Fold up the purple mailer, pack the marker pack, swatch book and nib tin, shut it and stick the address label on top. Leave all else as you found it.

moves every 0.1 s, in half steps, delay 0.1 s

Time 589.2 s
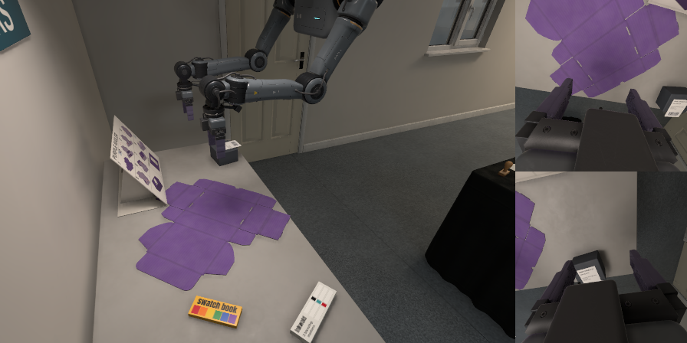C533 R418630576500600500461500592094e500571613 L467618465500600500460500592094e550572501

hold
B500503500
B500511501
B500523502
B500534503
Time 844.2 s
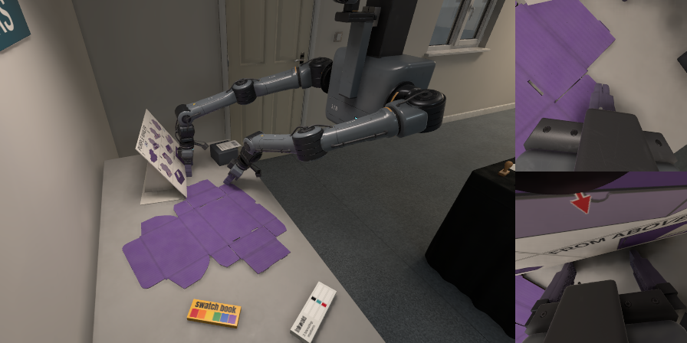C533 R419689541496600499486500599094e488593557 L467686513445582515525500597000e544599444

hold
hold
hold
hold
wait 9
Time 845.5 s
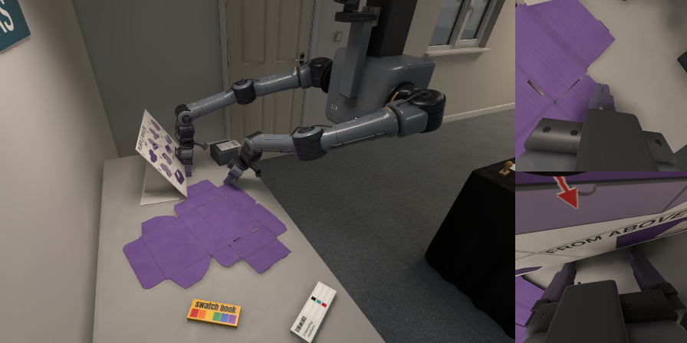C533 R419689541496600499486500599093e488593557 L467686513445582515525500597000e544599444

hold
hold
hold
hold
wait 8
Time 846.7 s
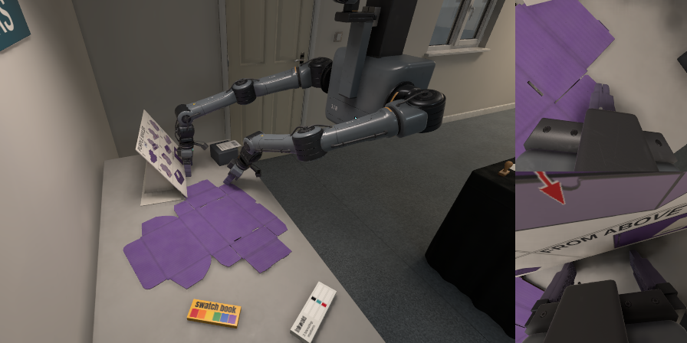C533 R418689542496600499486500599093e488593557 L467686513445582515526500597000e544599444

hold
hold
hold
hold
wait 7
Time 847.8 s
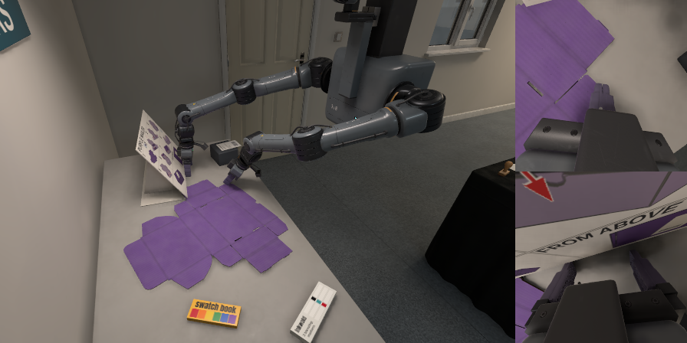C533 R418689542495600499486500599093e488593557 L467686513445582515526500597000e544599444

hold
hold
hold
hold
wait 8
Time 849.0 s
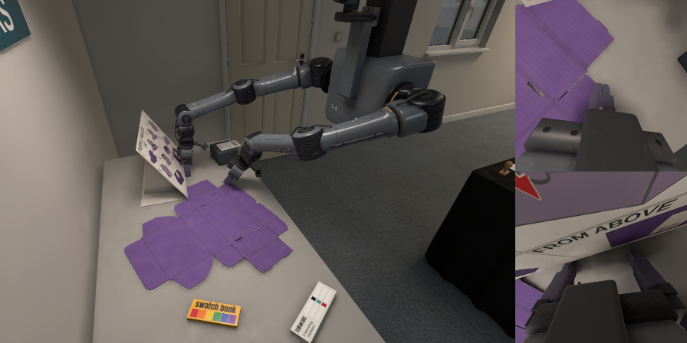C533 R418689542495600499487500599093e488593557 L467686513445582515526500597000e544599444

hold
hold
hold
hold
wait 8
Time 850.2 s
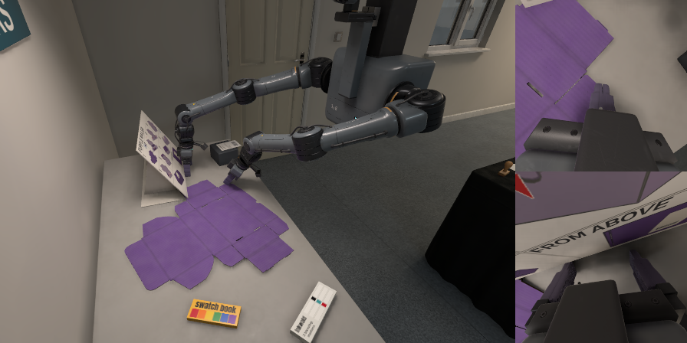C533 R418689542495600499487500599093e488593557 L467686513445582515526500597000e544599444

hold
hold
hold
hold
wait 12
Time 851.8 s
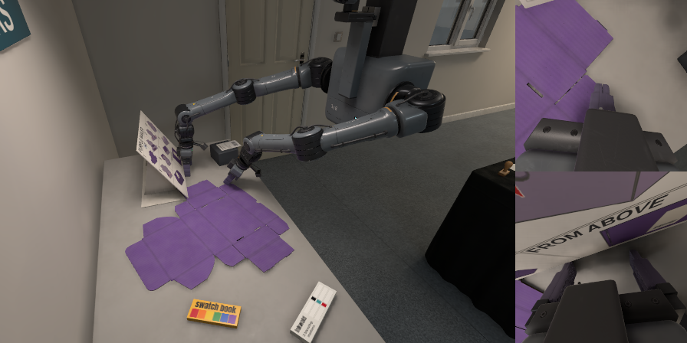C533 R417689542495600499487500599093e488593557 L467686513445582515526500597000e544599444

hold
hold
R506506499
hold
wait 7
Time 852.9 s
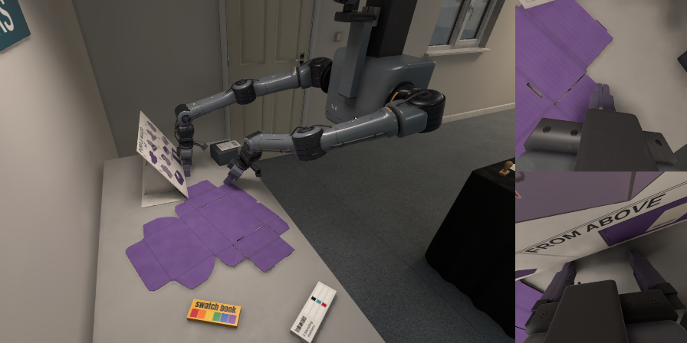C533 R417689542495600499487500599093e488593557 L467686513445582515526500597000e544599444

hold
hold
hold
hold
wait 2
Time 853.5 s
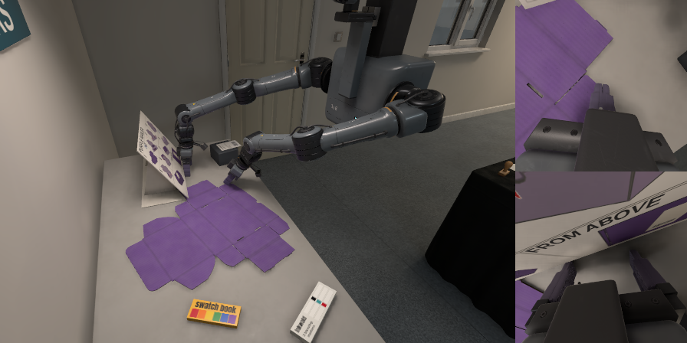C533 R417689542495600499487500599093e488593557 L467686513445582515526500597000e544599444

hold
hold
hold
hold
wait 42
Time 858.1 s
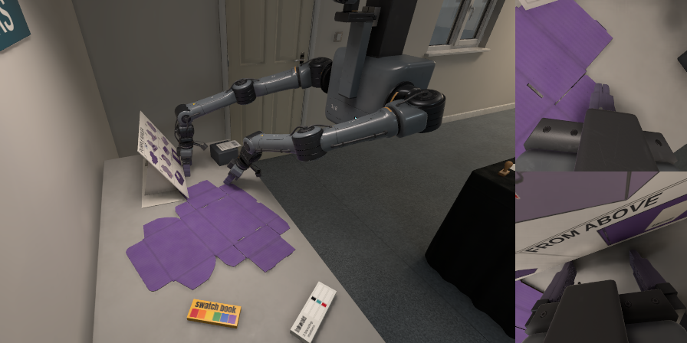C533 R417689542495600499487500599093e488593557 L467686513445583515526500597000e544599444

hold
hold
hold
hold
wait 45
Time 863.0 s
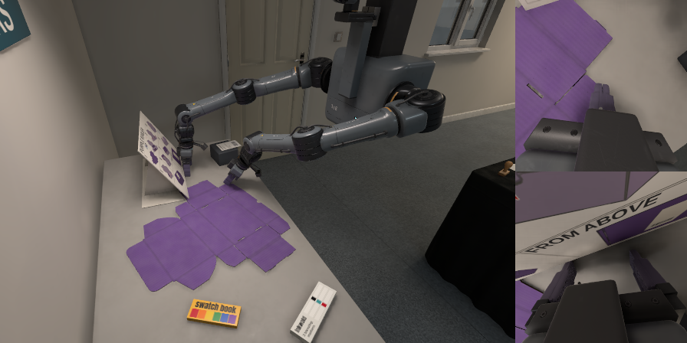C533 R417689542495600499487500599093e488593557 L467686513445583515526500597000e544599444

hold
hold
hold
hold
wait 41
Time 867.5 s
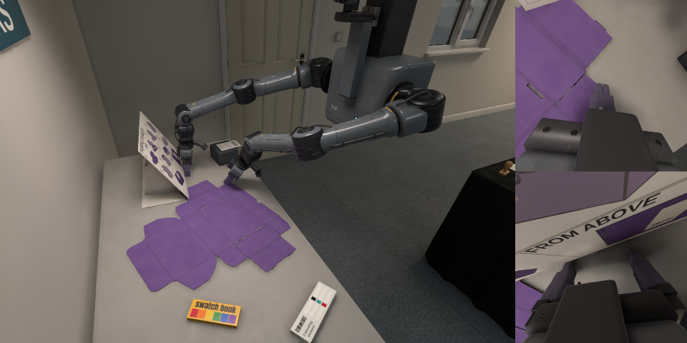C533 R417689542495600499487500599093e488593557 L467686513445583515526500597000e544599444

hold
hold
hold
hold
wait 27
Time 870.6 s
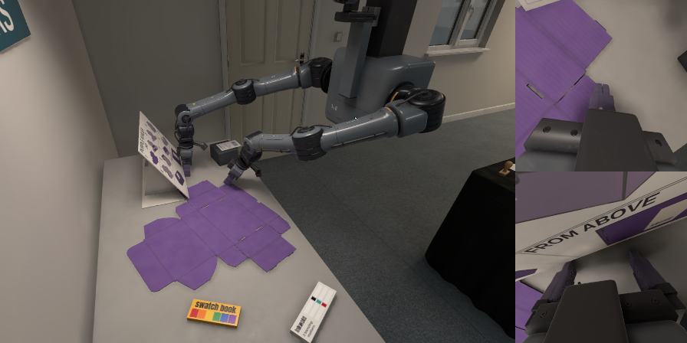C533 R417689542495600499487500599093e488593557 L467686513446583515526500597000e544599444

hold
hold
hold
hold
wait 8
